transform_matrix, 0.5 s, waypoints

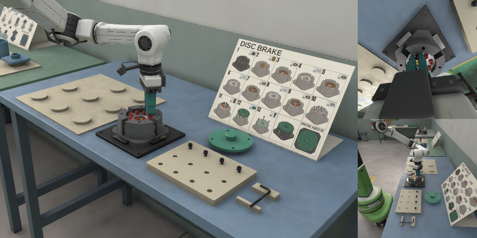R 679 -166 87, 0 1 -100, -50 -87 0, 10. Base. Camera -156 -1061 641, 66 61 -43, 69 -73 3
matrix: 0.865 -0.501 0.000 0.679 -0.501 -0.865 0.005 -0.166 -0.003 -0.004 -1.000 0.087; gripper: 0.010
base: 0.000 0.000 0.000

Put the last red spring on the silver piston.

matrix: 0.864 -0.503 0.002 0.679 -0.503 -0.864 0.000 -0.167 0.002 -0.001 -1.000 0.087; gripper: 0.022
